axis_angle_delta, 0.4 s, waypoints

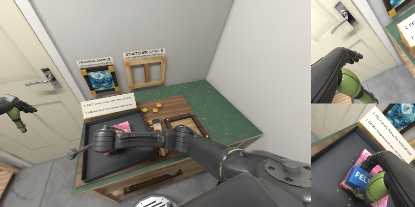R 425 95 891, 0 2 -100, 99 16 0, 39, tips 16 19 124, 24 73 125, 6 72 125, -10 43 56, -22 42 51. L 597 388 1010, 0 0 -100, -100 0 0, 96, tips 15 12 123, 21 -106 124, 4 -106 125, -13 -107 122, -28 -104 102. Base. Camera 99 -26 1429, 66 -25 -70, -35 -94 0

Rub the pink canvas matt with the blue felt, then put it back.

right position: 2.8 -4.5 -0.7; rotation: -0.81 0.48 -0.33 1.1; gripper: 2.4; thumb: 0.4 3.8 -1.3; index: -0.2 -1.9 -0.5; middle: 0.0 -1.8 -0.6; ring: 0.0 0.0 0.0; little: 0.1 -0.1 0.1
left position: 0.0 0.0 0.0
base: 0.0 0.0 0.0
